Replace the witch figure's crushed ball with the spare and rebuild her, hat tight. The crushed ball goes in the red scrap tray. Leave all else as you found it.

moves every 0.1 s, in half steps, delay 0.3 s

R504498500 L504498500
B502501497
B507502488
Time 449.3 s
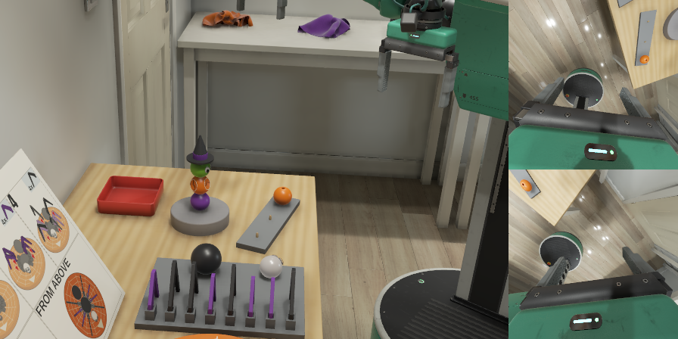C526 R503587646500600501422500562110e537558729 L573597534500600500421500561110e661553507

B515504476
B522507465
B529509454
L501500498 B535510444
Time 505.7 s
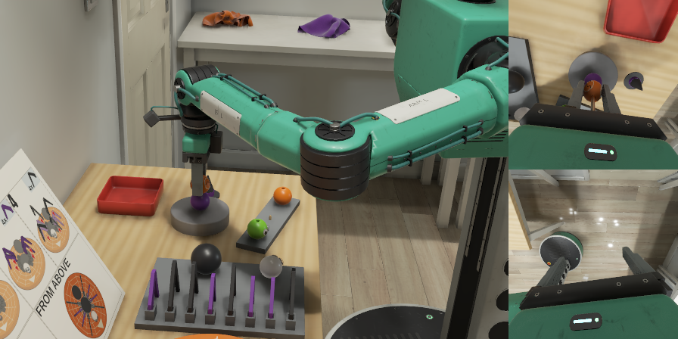C526 R506587708501600500485500599110e587558745 L476654546501600499506501600034e533601473

L502454499
L502452499
L502454499
L502452499e494472505
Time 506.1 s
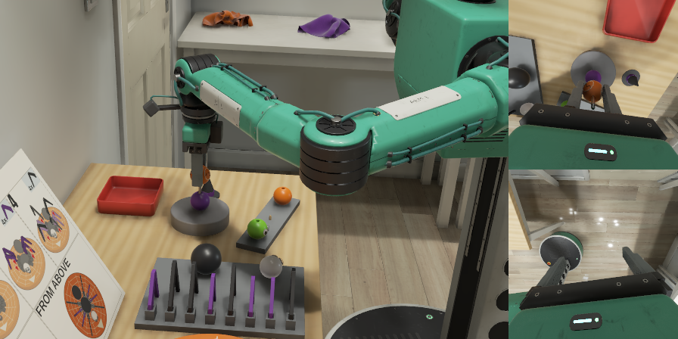C526 R506587708501600500485500599110e587558745 L476647546501600499506501600036e533598473

L502452499
L502452499
L491458503
L472468510
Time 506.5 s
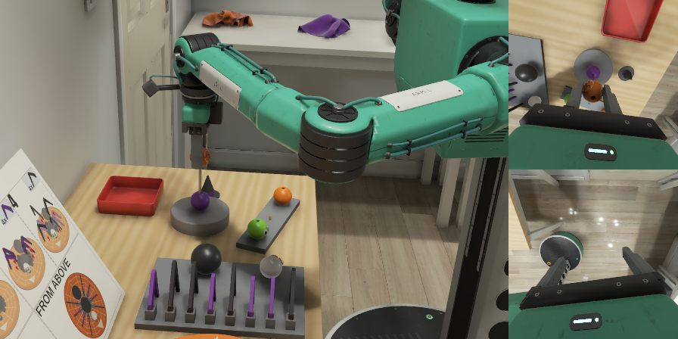C526 R506587708501600500485500599110e587558745 L476639546501600499506501600038e532593473

L448484520
L428504531
L416516537
L411520538
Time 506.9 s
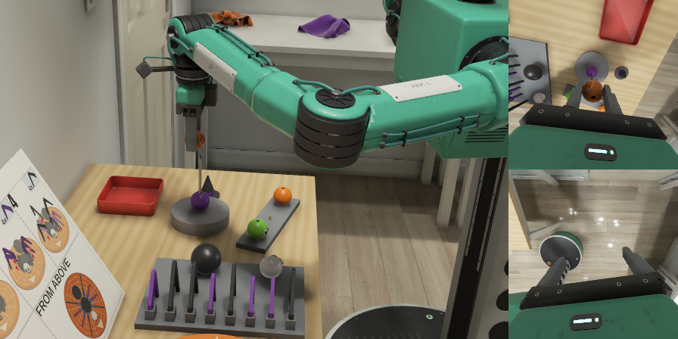C526 R506587708501600501485500599110e587558745 L473631547501600499506501600038e530589476

L414524537e467496590
L416532535
L426546532
L440566526
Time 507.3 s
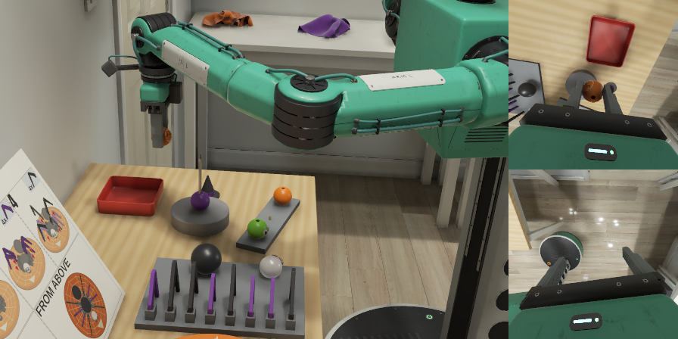C526 R506587708501600501485500599110e587558745 L456633555502600499506500600038e523589492

L457578516
L477578508
L494566500
L501544498
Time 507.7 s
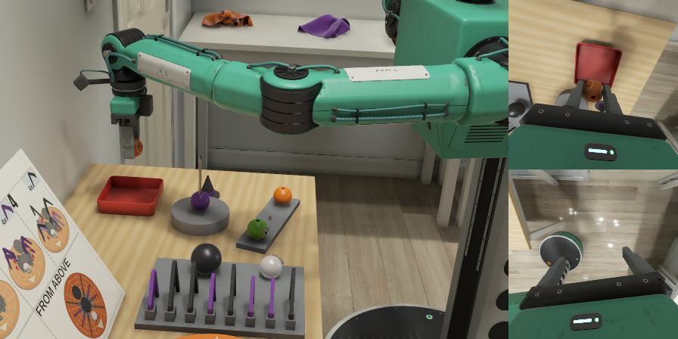C526 R506587708501600501485500599110e587558745 L439645562502600499506500600038e518591511

L503524497
hold
hold
hold
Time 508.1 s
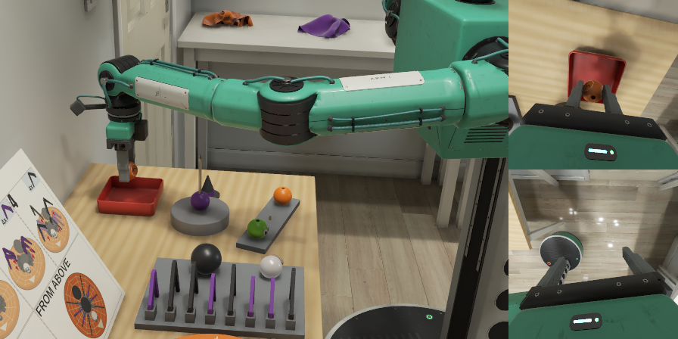C526 R506587708501600501485500599110e587558745 L437657563501600499506501600038e517598517

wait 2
L504508501
L506518502
L506534502
L504542499e503518511
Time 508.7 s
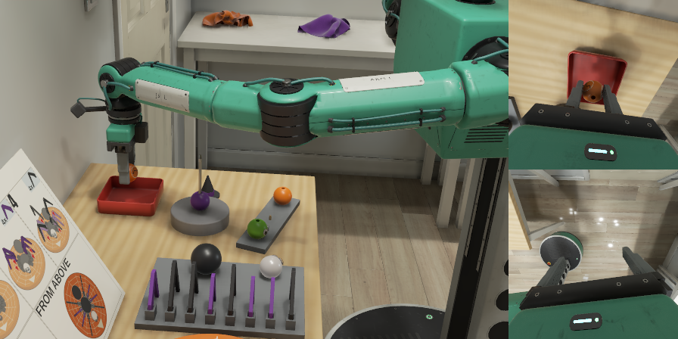C526 R506587708501600500485500599110e587558745 L437658563501600499506501600038e517599516

L504540499e503514511
L504528499
L502520499
L502512499502498501516
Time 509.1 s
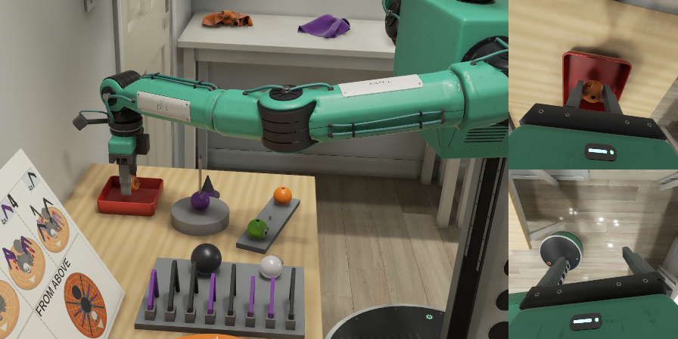C526 R506587708501600500485500599110e587558745 L437664563501600499506501600038e518602517

L502506499
hold
hold
hold
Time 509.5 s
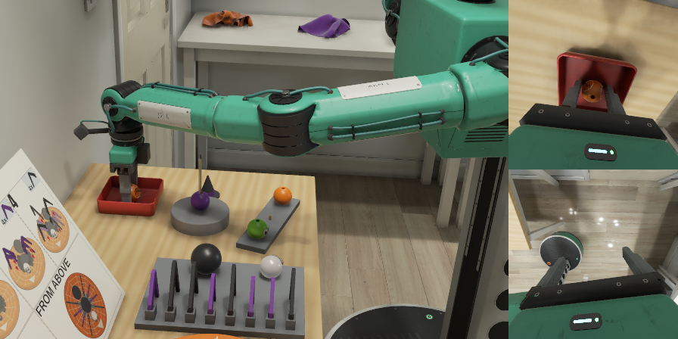C526 R506587708501600500485500599110e587558745 L437670564501600500505500600054e518604518

hold
L502490499
L502478499
L503462497
L503446497
L502420499
